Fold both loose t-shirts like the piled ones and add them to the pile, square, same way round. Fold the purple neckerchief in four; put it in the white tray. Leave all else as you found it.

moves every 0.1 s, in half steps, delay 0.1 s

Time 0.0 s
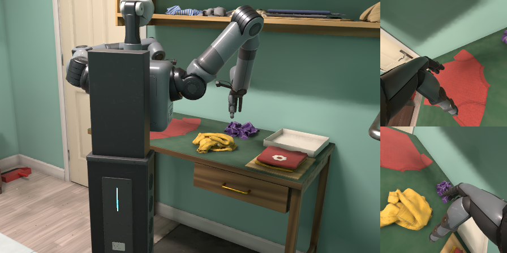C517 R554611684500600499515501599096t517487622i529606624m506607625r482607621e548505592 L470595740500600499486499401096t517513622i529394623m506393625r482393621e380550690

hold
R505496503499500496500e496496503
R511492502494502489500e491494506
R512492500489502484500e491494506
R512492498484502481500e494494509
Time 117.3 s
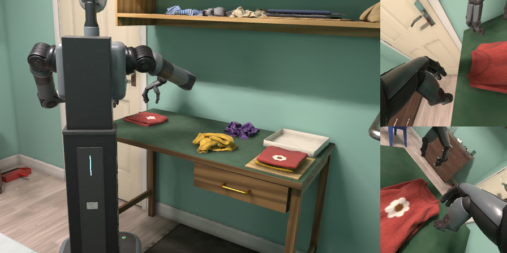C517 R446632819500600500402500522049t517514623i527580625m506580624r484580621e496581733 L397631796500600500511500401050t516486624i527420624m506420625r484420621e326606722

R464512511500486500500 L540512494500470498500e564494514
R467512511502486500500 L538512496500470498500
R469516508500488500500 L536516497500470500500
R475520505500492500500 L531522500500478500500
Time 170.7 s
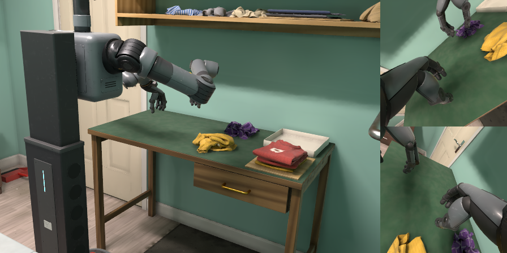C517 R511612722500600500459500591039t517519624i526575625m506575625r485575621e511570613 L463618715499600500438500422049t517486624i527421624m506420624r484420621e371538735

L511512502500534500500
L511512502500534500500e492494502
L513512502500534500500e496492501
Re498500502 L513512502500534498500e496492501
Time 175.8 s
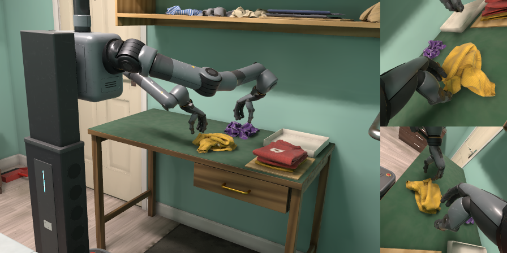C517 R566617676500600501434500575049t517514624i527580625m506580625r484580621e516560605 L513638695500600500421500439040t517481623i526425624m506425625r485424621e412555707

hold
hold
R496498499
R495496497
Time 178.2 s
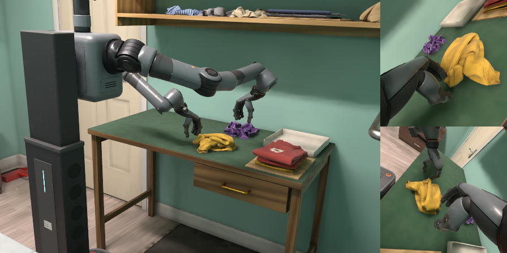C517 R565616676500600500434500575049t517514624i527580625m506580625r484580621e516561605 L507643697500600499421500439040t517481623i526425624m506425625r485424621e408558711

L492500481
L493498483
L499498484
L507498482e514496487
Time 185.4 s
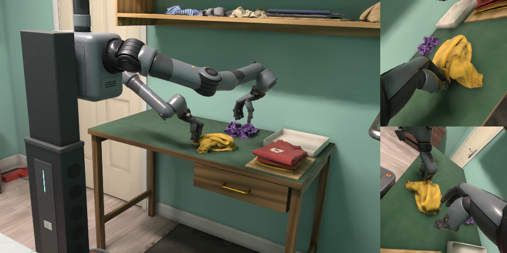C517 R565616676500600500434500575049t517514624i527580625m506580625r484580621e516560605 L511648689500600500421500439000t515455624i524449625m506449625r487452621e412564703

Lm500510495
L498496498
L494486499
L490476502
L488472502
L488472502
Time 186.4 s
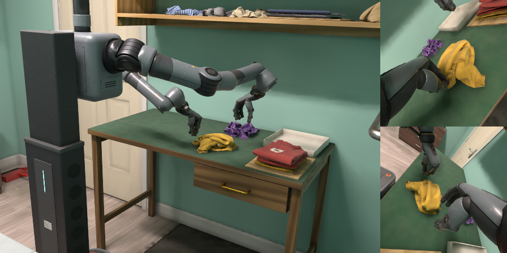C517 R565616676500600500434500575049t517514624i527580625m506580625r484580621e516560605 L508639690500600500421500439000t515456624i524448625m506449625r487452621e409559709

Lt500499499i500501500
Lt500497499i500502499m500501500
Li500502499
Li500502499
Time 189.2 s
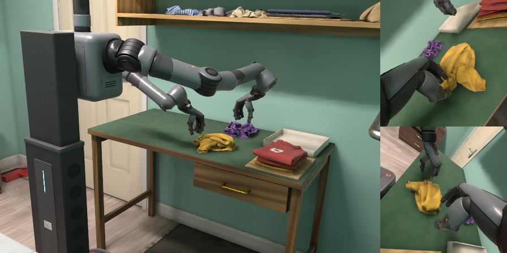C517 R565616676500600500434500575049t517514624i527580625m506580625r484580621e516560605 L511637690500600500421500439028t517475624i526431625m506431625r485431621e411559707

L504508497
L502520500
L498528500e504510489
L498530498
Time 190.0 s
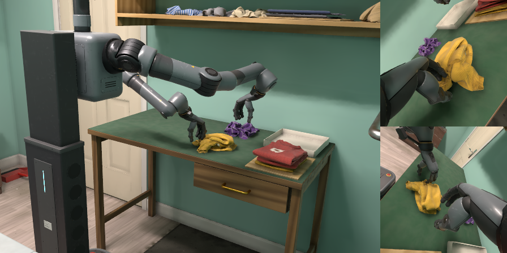C517 R565616676500600500434500575049t517514624i527580625m506580625r484580621e516560605 L512646689500600500421500439042t516482624i526424625m506424625r485424621e412564702

L498524498
L498514500
L498504500
hold
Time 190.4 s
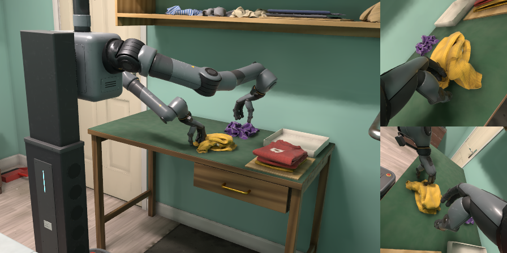C517 R565616676500600500434500575049t517514624i527580625m506580625r484580621e516560605 L512651689500600500421500439042t516482624i526424625m506424625r485424621e412567700

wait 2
L498504500
L498510500
L496512499
L496512499
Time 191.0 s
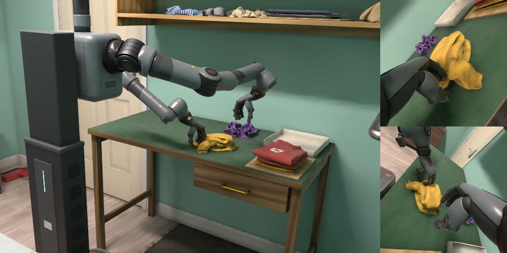C517 R565616676500600500434500575049t517514624i527580625m506580625r484580621e516560605 L512652689500600500421500439041t516482624i526424625m506424624r485424621e412567699

hold
hold
Li500499500m500499500
hold
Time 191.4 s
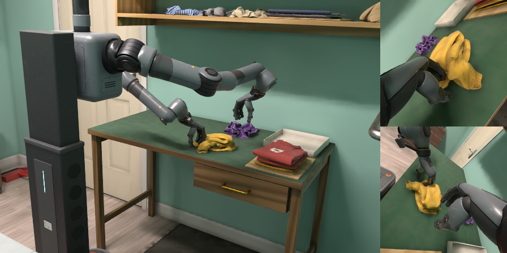C517 R565616676500600501434500575049t517514624i527580625m506580625r484580621e516560605 L512652689501600501421501439041t516482624i526424625m506424624r485424621e412568699

hold
Lm500499501
hold
L496510501t500498500r500504500
Lt501493499i500502500m500501500r500505500
Lt500498500i500501500m500502500r500502500
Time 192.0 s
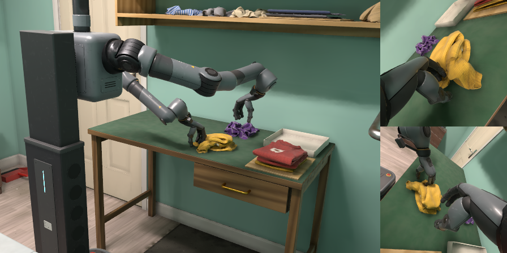C517 R565616676500600500434500575049t517514624i527580625m506580625r484580621e516560605 L512652689501600501421501439042t516482624i526424624m506424625r485425621e412568699

Lt500498500m500501500r500503500
Lt501489498i500506499m500504499
L496510499t500499500i500501501m500502500r500501500
Lt500499500i500500501m500501501r500501500
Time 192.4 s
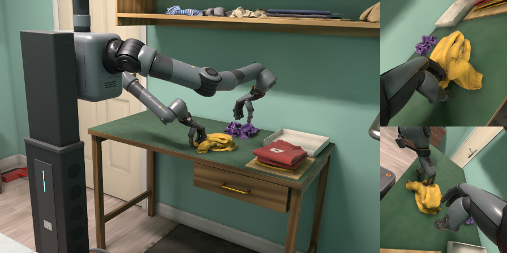C517 R565616676500600500434500575049t517514624i527580625m506580625r484580621e516560605 L512652689501600501421502439034t517476623i526426624m506426624r485429621e412568699

Lt500493499i500505500m500503500r500502500
Lt500501500i500503500m500503500r500501500
Lt500498500i500502500m500501500r500503500
Lt501493498i500506499m500503499r500503500
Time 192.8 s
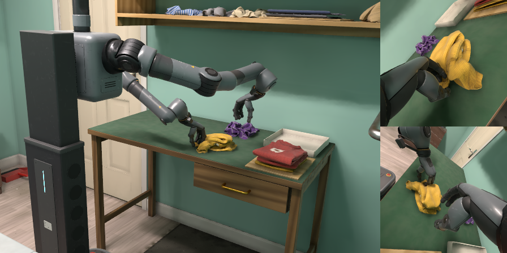C517 R565616676500600500434500575049t517514624i527580625m506580625r484580621e516560605 L512653690501600501421501439026t517471623i526428624m506429624r485431621e412568699

Lt500502501i500504501m500503501r500501500
Lm500503501
Lt500500501i500501500m500500501r500502500
Lt501488497i500506498m500503499r500504500
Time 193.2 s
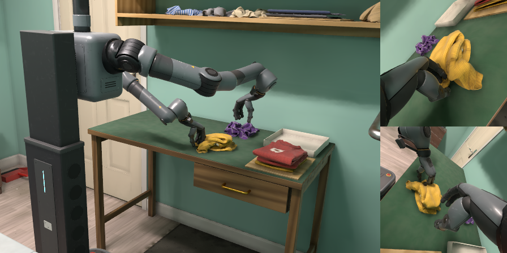C517 R565616676500600500434500575049t517514624i527580625m506580625r484580621e516560605 L513653690501600501421501439024t517472623i526431625m506432625r486432621e412568699

Lt500498499i500503499m500501499
Lt500494498i499507499m500503499r500504500
Lt499505502i500502501m500503501r500501500
Li500502501m500503501
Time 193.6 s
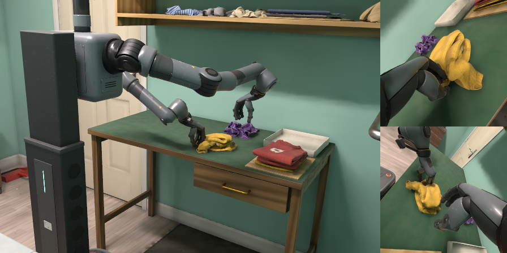C517 R565616676500600500434500575049t517514624i527580625m506580625r484580621e516560605 L513653690501600501421501439017t517467622i525434624m506433624r486437621e412568699

Lt500501500i500501500m500500501r500501500
Lt501486496i499508498m500503498r500503500
Lt500501500i500502500m500501500r500499500
Lr500501500
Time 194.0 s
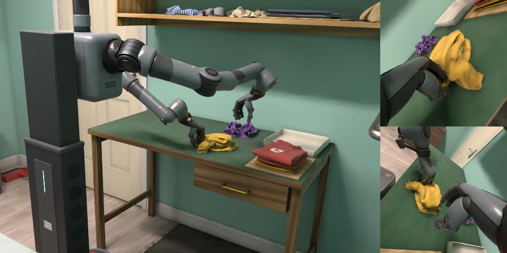C517 R565616676500600500434500575049t517514624i527580625m506580625r484580621e516560605 L512653690501600501421501439013t517465622i525436624m506436624r486438621e412568699

Lt500501501i500501500m500501500r500503500
Lt501488496i500506498m500504498
Lt502479493i499510497m500506498
Lt500503501i500498501m500499501r500499500
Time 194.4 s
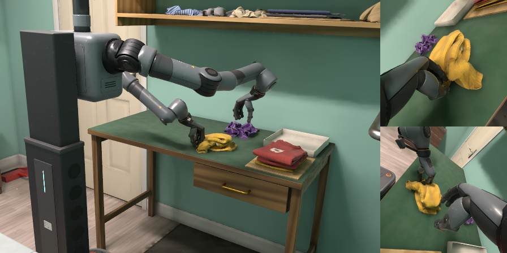C517 R565616676500600500434500575049t517514624i527580625m506580625r484580621e516560605 L512653689501600500421501439008t517463622i525439624m506438624r486441621e412568699

Lt500502502i500499501m500499501r500501500
Lt501495499i500504499m500502500r500502500
Lt502486494i499508497m500505498
Lt502484493i499510497m500506498r500502500
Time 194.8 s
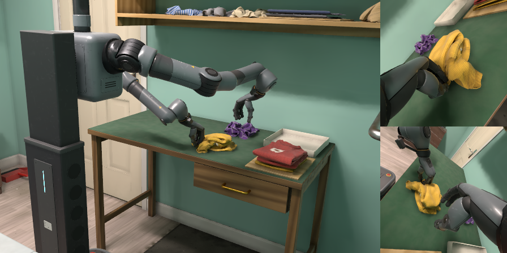C517 R565616676500600500434500575049t517514624i527580625m506580625r484580621e516560605 L512653689500600500421500439000t518458621i525442623m506440624r486442621e412568699

Lt502484492i499511496m500505498r500502500
Lt503483492i499512496
Lt503482491i499513495m500505498
Lm500506498r500501500
Lt504482491i499513495r500501500
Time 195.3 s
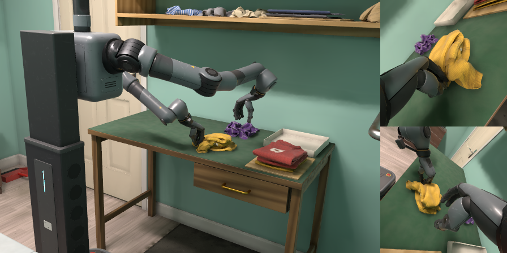C517 R565616676500600500434500575049t517514624i527580625m506580625r484580621e516560605 L512653689500600500421500439000t516453620i524444623m506443623r487445621e412568699

Li499513495
Lt504482491m500506498r500501500
Lm500507498r500501500
Li499514495
Lt504481491i499514494m500507497r500501500
Li499514494r500501500
Li499514494m500507497r500501500
Lt504481490r500501500
L496500499t504481490i499514494m500508497r500501500
L490488502
L487476505e496480523
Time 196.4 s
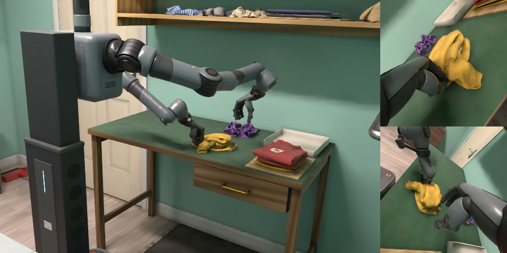C517 R565616676500600500434500575049t517514624i527580625m506580625r484580621e516560605 L512653689500600500421500439000t516452620i524445624m506444624r487448621e412568699

L485470505t504480490i499515494r500501500
L485468505
L487468505
L487468507m500509496
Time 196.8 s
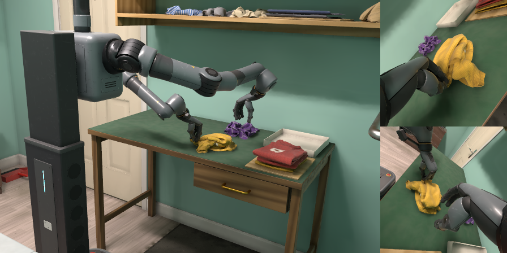C517 R565616676500600500434500575049t517514624i527580625m506580625r484580621e516560605 L509647690500600500421500439000t516452620i524445624m506444624r487448621e410564705

L487468505i499515493
L484468503
L484468503
L486468503e492476520
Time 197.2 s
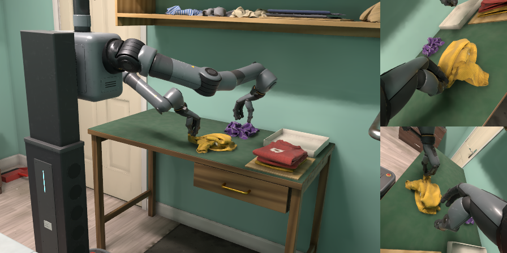C517 R565616676500600500434500575049t517514624i527580625m506580625r484580621e516560605 L507640692500600500421500439000t516452620i524445624m506444624r487449621e408560710

L486468503
L486472503
L490482502
hold
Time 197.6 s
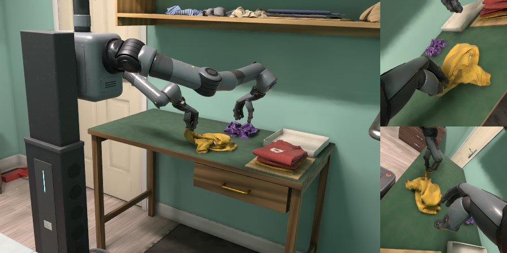C517 R565616676500600500434500575049t517514624i527580625m506580625r484580621e516560605 L504634693500600500421500439000t516452620i524445624m506444624r487449621e406556714

hold
hold
hold
hold
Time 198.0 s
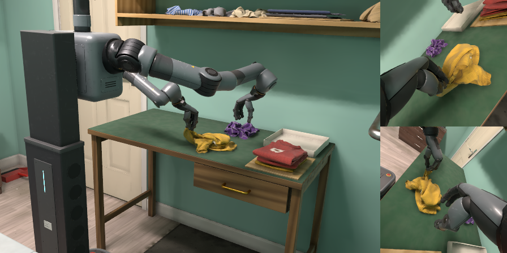C517 R565616676500600500434500575049t517514624i527580625m506580625r484580621e516560605 L504634693500600500421500439000t516452620i524445624m506444624r487449621e405556714

L489494508
L483490516
L480486520
L480486520
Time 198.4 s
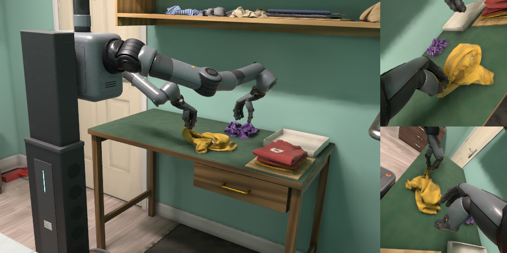C517 R565616676500600500434500575049t517514624i527580625m506580625r484580621e516560605 L502633695500600500421500439000t516452620i524445624m506444624r487449621e404555716

L480486520
L479486518
L479486518e483484518
L480486520e481482518
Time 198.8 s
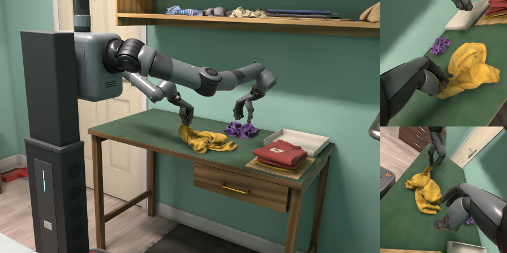C517 R565616676500600500434500575049t517514624i527580625m506580625r484580621e516560605 L498630699500600500421500439000t516452620i524445624m506444624r487449621e399553720

L480486520
L479486518
L480484520
L480486520
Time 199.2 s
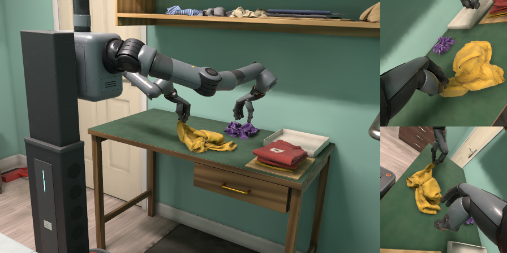C517 R565616676500600500434500575049t517514624i527580625m506580625r484580621e516560605 L494627703500600500421500439000t516452620i524445624m506444624r487449621e395550724

L479488518
L477490519
L478492521500502500500
L478494521500504500500e476484515
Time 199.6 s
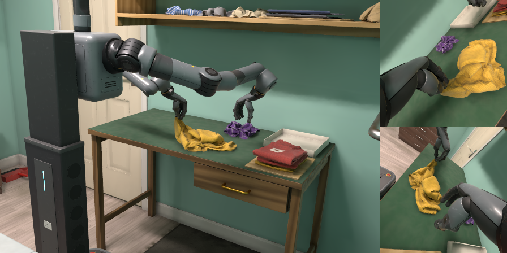C517 R565616676500600500434500575049t517514624i527580625m506580625r484580621e516560605 L490624708500600500421500439000t516452620i524445624m506444624r487449621e390548727

L478498521500504500500
L476498523500504500500
L476500521498506500500
L476500521500506500500
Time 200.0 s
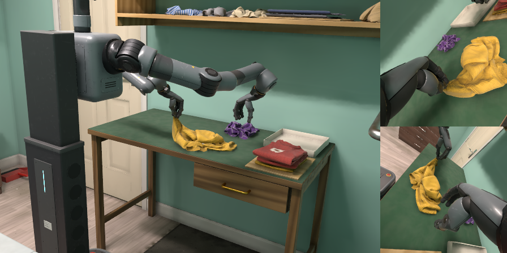C517 R565616676500600500434500575049t517514624i527580625m506580625r484580621e516561605 L486624713500600500419500442000t516452620i524445624m506444624r487449621e385546730

L476500521500506500500
L476500521500504500500
L478500521500504500500
L478500521500506500500
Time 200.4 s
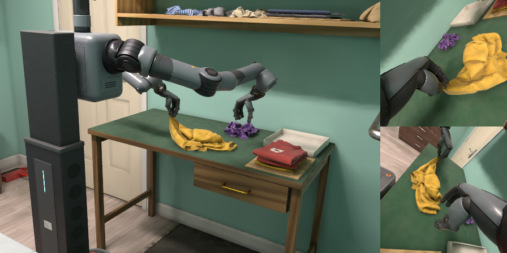C517 R565616676500600500434500575049t517514624i527580625m506580625r484580621e516561605 L481624717500600500416500445000t516452620i524445624m506444624r487449621e379545733

L476498523500506500500
L476498523500504500500e475488507
L476500521500504500500e479486506
L476500521500506500500
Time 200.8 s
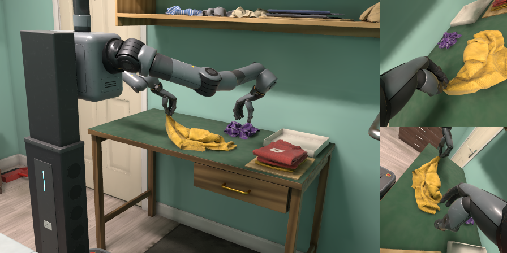C517 R565616676500600500434500575049t517514624i527580625m506580625r484580621e516560605 L476624723500600500414500448000t516452620i524445624m506444624r487449621e373543735

L478500521500506500500
L478498523500504500500
L476500521500504500500
L475500519500506500500
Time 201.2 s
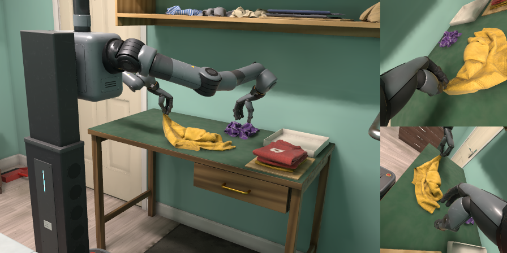C517 R565616676500600500434500575049t517514624i527580625m506580625r484580621e516560605 L472624727500600500413500452000t516452620i524445624m506444624r487449621e368541736

L476500521500506500500
L478498521500504500500
L486498513
L495500503500502500500
